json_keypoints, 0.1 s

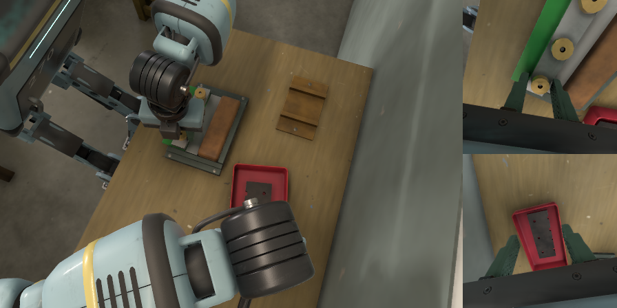R 622 -253 159, 0 0 -100, -97 -24 0, 63. L 405 -62 50, -1 0 -100, 97 24 -1, 33. Base. Camera 597 -279 663, -12 32 -94, 94 33 0
{"right": {"points": [621.0, -252.6, 279.2, 661.7, -242.7, 159.4, 581.5, -262.4, 159.0]}, "left": {"points": [405.5, -61.6, 169.8, 430.4, -55.3, 49.6, 378.8, -68.1, 50.0]}, "base": [0.0, 0.0, 0.000]}

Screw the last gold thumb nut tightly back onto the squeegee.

{"right": {"points": [621.0, -252.6, 279.1, 661.8, -242.6, 159.3, 581.5, -262.3, 158.9]}, "left": {"points": [406.3, -61.4, 170.0, 425.8, -44.9, 49.8, 385.1, -78.9, 50.2]}, "base": [-0.1, 0.1, 0.000]}
